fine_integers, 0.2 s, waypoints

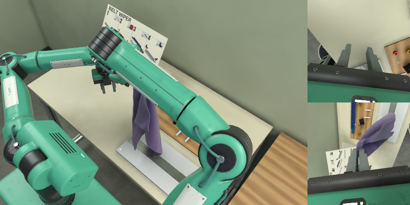R 441 75 482, 47 -2 -88, -86 -25 -45, 4. L 504 347 159, 0 1 -100, 82 -58 0, 36. Base. Camera 22 -373 1131, 45 42 -79, 67 -74 -1
44134,7533,48167,-22160,17199,-5665,404,50432,34718,15867,-27840,-14438,-32,3551,0,0,0

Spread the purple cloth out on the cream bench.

43940,8006,51371,-25338,12432,-7708,0,50392,34726,15883,-27842,-14440,-47,3551,11,-74,-2
